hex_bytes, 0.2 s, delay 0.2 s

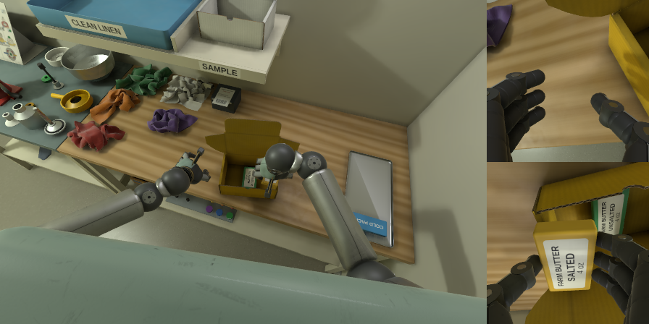R 102 705 375, 3 95 32, -97 -4 23, 53, tips 0 -36 145, 23 35 146, 0 34 146, -23 34 146. L -172 732 419, 6 76 64, 81 34 -48, 50, tips 0 35 145, 23 -33 147, 0 -33 146, -23 -32 146. Base. Head 8 59. Camera 838, 0 86 51, 100 0 0

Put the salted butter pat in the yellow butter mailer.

7B49638467F480377BB268008008008008008008008008008008008007FE7FC80180080080099C800800800800800800800800800800800800800800800800800
